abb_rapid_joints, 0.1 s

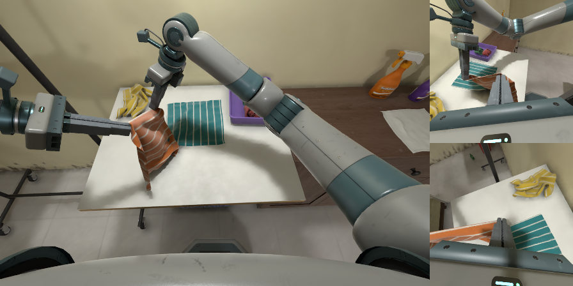R joints 63 -3 -54 85 66 -94 7, 584 205 991, -5 47 -88, 90 -36 -24, 2. L joints 49 90 -54 141 115 -35 -26, 413 224 1078, 27 -79 -55, -90 -41 14, 2. Torso joints 733. Base. Head 0 56. Camera 126 3 1446, 56 0 -83, 0 -100 0
T_ROB_R: MoveAbsJ [62.6,-2.9,-53.8,84.8,66.5,-93.9,7.2], vmax, fine, tool0;
T_ROB_R: g_MoveTo 1.9;
T_ROB_L: MoveAbsJ [48.6,89.8,-54.1,141.1,114.5,-35.1,-25.8], vmax, fine, tool0;
T_ROB_L: g_MoveTo 1.9;
Set_torso [733.2];
Set_base [0.0,0.0,0.0];
Set_head [0.0,56.0];

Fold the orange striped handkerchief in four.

T_ROB_R: MoveAbsJ [62.6,-2.8,-54.0,84.8,66.0,-93.7,7.2], vmax, fine, tool0;
T_ROB_R: g_MoveTo 0.2;
T_ROB_L: MoveAbsJ [48.8,89.6,-53.9,141.2,115.5,-35.5,-26.6], vmax, fine, tool0;
T_ROB_L: g_MoveTo 0.0;
Set_base [0.0,-0.2,0.0];
Set_head [0.2,55.8];
